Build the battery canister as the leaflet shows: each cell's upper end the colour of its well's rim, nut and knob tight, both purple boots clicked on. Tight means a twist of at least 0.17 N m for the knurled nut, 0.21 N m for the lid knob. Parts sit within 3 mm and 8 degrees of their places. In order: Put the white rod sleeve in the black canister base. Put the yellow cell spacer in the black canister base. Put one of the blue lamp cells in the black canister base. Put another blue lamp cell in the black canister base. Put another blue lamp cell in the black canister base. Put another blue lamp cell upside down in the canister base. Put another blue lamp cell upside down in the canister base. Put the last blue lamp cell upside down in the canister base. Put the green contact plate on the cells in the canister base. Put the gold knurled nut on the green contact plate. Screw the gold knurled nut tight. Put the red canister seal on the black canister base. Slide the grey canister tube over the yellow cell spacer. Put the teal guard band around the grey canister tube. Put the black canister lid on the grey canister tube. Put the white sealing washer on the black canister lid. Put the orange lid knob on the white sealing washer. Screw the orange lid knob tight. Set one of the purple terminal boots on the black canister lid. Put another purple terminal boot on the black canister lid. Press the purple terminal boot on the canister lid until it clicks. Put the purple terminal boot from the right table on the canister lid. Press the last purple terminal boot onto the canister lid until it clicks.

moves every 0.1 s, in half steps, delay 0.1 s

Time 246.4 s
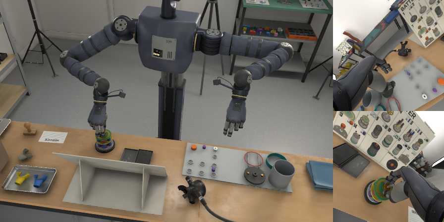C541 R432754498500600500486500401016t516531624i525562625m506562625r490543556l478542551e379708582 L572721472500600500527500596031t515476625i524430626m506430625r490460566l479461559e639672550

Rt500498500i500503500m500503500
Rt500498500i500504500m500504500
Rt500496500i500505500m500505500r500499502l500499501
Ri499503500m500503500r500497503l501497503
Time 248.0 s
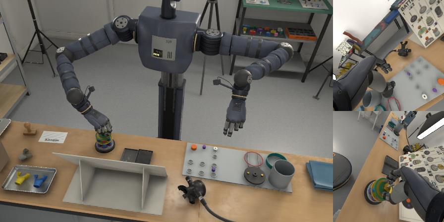C541 R431754498500600500596500474028t515525624i524568625m506568625r490540566l479539559e377699575 L572721472500600500527500596031t515476625i524430626m506430625r490460566l479461559e639672550

R501498499500424500500
R501498499500464500500
hold
hold
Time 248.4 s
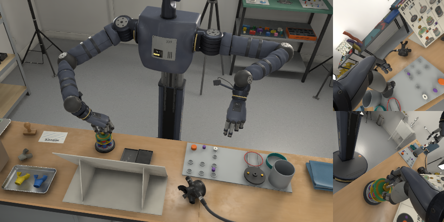C541 R432754498501600500598499517028t515525624i524568625m506568625r490540566l479539559e383700564 L572721472500600500527500596031t515476625i524430626m506430625r490460566l479461559e639672550

Rt500505500i500496500m500496500
hold
Ri500496500
Ri500496500m500496500
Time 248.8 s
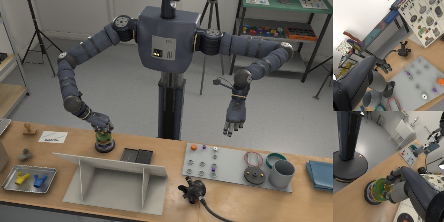C541 R432754498500600500599500517021t515528624i524565625m506565625r490540566l479539559e383700564 L572721472500600500527500596031t515476625i524430626m506430625r490460566l479461559e639672550

R501500501500518500500t500499500i500495500
R499502501500552500500t500501500i499500500m500501500
R499504501500574500500t501516495i499495498m500496498r500500498l500500499
R499504501500580500500t503529489i498489495m500490495r500500497l500500497
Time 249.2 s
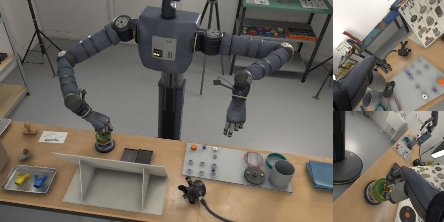C541 R432754498500600500600500491020t515528625i524563626m506563625r490540566l479539559e381700568 L572721472500600500527500596031t515476625i524430626m506430625r490460566l479461559e639672550

R499502501500562500500t504535484i498483493m500484492e478486544
R500500500499530499500t504532486r500500497l501500497
R501500499i497482493m499483492r500500497l501501498
Rl501501498
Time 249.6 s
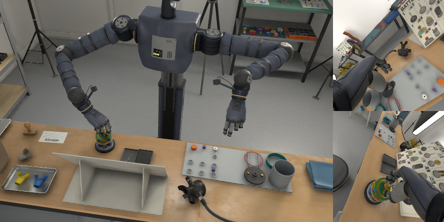C541 R431754498500600500590500456015t515532623i525562625m507563624r490540562l479539556e376698577 L572721473500600500527500596031t515476625i524430626m506430625r490460566l479461559e639672550

Rt504532486i496483494m498484493r500500497l500500498
hold
Rt505533485r500500497l500500498
R500500500501518501500
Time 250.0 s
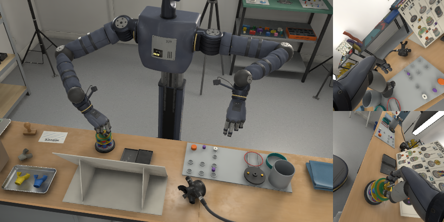C541 R432754498500600500590500456015t515532624i524562625m505562624r491540559l479540554e376698577 L572721473500600500527500596031t515476625i524430626m506430625r490460566l479461559e639672550

R500500500501552501500
R500500500500574500500i497483493r499501499l500501499
R501500501500578500500e495512534
R500500500499564499500
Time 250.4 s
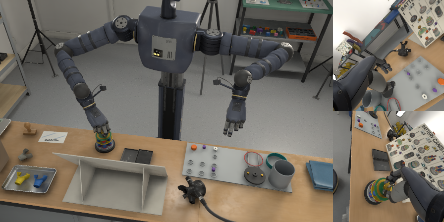C541 R431754498500600501565501424015t516532624i524562625m505561624r490540558l479540552e375697582 L572721473500600500527500596031t515476625i524430626m506430625r490460566l479461559e639672550

R500500497497532500500t503533485m500486493r500501499l500501499
hold
hold
R500500500503534500500r500502499
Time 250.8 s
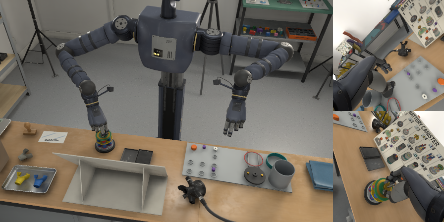C541 R432754498500600499547499412015t516531624i524562625m505561624r490541557l478542551e375700585 L572721473500600500527500596031t515476625i524430626m506430625r490460566l479461559e639672550

R500502500503570500500
R500502500500582500500
R500500500499576501500
R499500499499548501500
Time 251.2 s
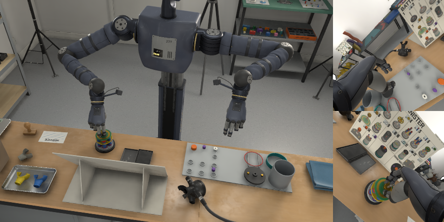C541 R432754498501600500500500400015t515532624i524562625m505562624r490543556l478542551e377704584 L572721473500600500527500596031t515476625i524430626m506430625r490460566l479461559e639672550

hold
hold
hold
Rt501517494i499491497m500493497
Rt500499500i500499500m500499500
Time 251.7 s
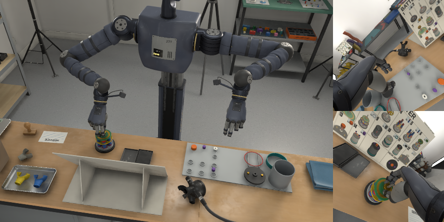C541 R432754498500600500486500401015t515532624i524562625m505561624r490543556l478542551e379708582 L572721473500600500527500596031t515476625i524430626m506430625r490460566l479461559e639672550

Rt500499500i500502500m500501500
Rt500498500i500503500m500503500
Rt500498500i500504500m500504500
Rt500497500i500504500m500504500
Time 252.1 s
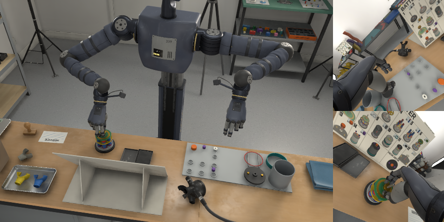C541 R432754498500600500486500401020t515528624i524564625m505563624r490543556l478542551e379708582 L572721472500600500527500596031t515476625i524430626m506430625r490460566l479461559e639672550

Ri500502500m500501500
Rt500498500m500501500r500499504l500499503
R501500501500478500500i500501500m501501500
R501498501501438499500r500498507l501498506
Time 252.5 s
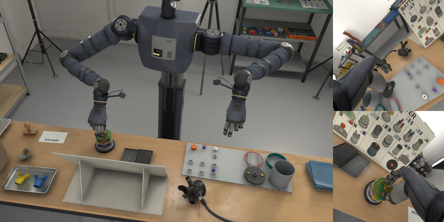C541 R432755498500600500486500401026t515526624i524567625m505566624r490543557l478541551e379708582 L572721472500600500527500596031t515476625i524430626m506430625r490460566l479461559e639672550

R499496501501416499500
R497496500499416499500m501501500r500501503l500500503e480452505
R499496499499418499500m500501500r500500502l500500502
R500498497499420499500m500501500r500500502l500500502
